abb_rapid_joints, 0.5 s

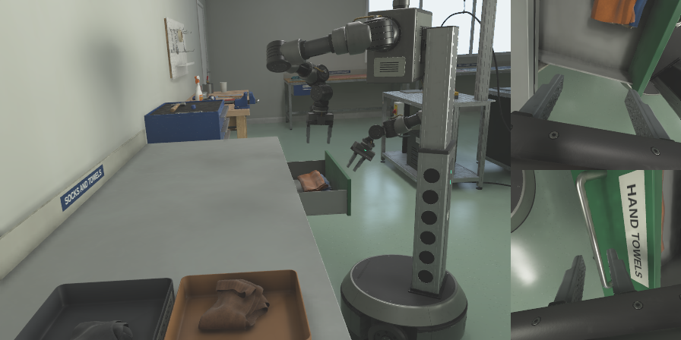R joints -31 -7 1 105 -21 -44 -110, 291 -137 731, 48 30 -83, 70 44 56, 29. L joints 83 13 -119 125 -72 -26 143, 352 143 921, 7 4 -100, -84 -53 -8, 80. Torso joints 867. Base. Camera -370 1859 1321, 50 -82 -27, -86 -51 -5
T_ROB_R: MoveAbsJ [-30.6,-7.2,1.4,105.0,-21.1,-44.3,-109.6], vmax, fine, tool0;
T_ROB_R: g_MoveTo 29.2;
T_ROB_L: MoveAbsJ [82.9,13.5,-118.8,125.4,-72.3,-25.8,143.0], vmax, fine, tool0;
T_ROB_L: g_MoveTo 80.0;
Set_torso [867.0];
Set_base [0.0,0.0,0.0];

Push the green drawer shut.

T_ROB_R: MoveAbsJ [-27.0,-7.6,0.1,97.5,-17.5,-40.7,-112.5], vmax, fine, tool0;
T_ROB_L: MoveAbsJ [82.9,13.5,-118.8,125.4,-72.3,-25.8,143.1], vmax, fine, tool0;
